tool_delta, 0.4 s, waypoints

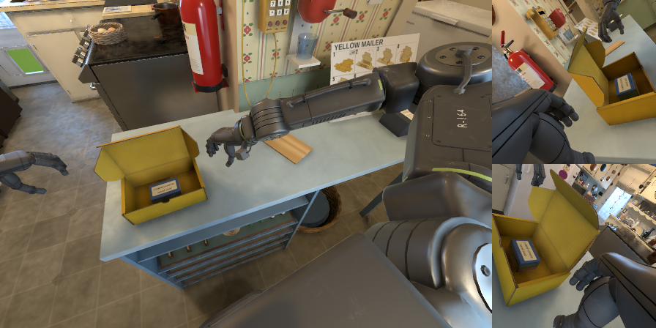R -68 408 352, -18 98 -4, -82 -13 56, 44, tips 13 12 105, 17 68 105, 3 68 105, -11 69 102, -23 70 91. L -462 391 264, 21 97 14, -58 24 -78, 45, tips 13 -10 104, 18 -68 105, 4 -68 105, -10 -69 102, -23 -70 91. Base. Head -28 50. Camera 1347, 1 78 63, 100 -1 0

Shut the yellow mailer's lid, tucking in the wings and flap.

R462564473493505461502t500499500i500501500m500500500r500500500l500500500 L510420503502501487501t500500500i500500500m500501500r500499500l500500500 B500500500
